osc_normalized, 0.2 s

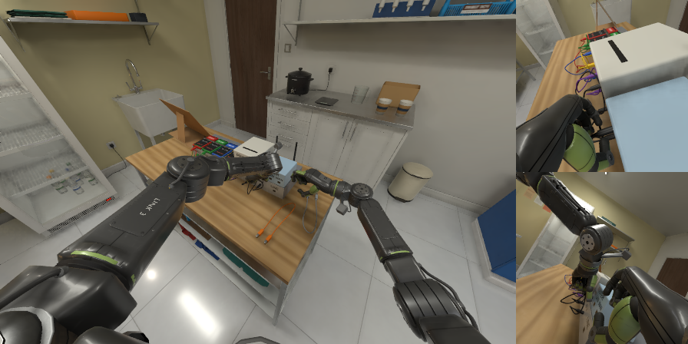R 618 17 156, 15 71 -69, 33 62 71, 17, tips 17 24 106, 17 70 108, 6 43 75, -10 41 66, -21 40 59. L 694 180 88, 36 -14 -92, -22 -97 6, 11, tips 18 -28 106, 18 -65 108, 6 -44 74, -10 -40 66, -22 -39 59. Base. Head 16 39. Camera 108 23 628, 75 21 -63, 27 -96 0

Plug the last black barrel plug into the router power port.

[0.000, 0.000, 0.000, 0.000, 0.000, 0.000, 0.64, 0.000, 0.000, 0.000, 0.000, 0.000, 0.000, 0.000, 0.000, 0.000, 0.000, 0.000, 0.000, 0.000, 0.000, 0.000, -0.002, -0.004, -0.011, 0.000, 0.000, 0.000, 0.77, 0.000, 0.000, 0.000, 0.000, 0.000, 0.000, 0.000, 0.000, 0.000, 0.000, 0.000, 0.000, 0.000, 0.000, 0.000, 0.000, 0.000, 0.000, 0.000, 0.000]
